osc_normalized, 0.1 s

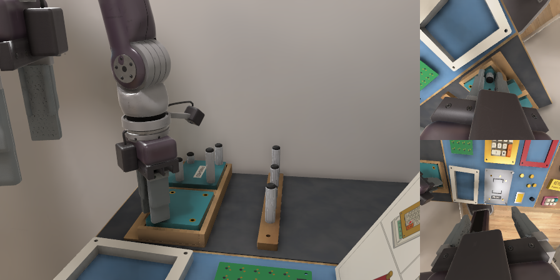R 307 -214 1087, 0 0 -100, 0 -100 0, 94. L 389 0 899, 1 0 -100, -47 88 0, 27. Camera 456 -548 1203, 4 94 -34, 100 -5 -3

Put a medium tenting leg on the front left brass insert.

[0.000, 0.000, 0.000, 0.000, 0.000, 0.000, -1.00, 0.003, 0.001, 0.033, 0.001, 0.001, 0.048, 0.44]
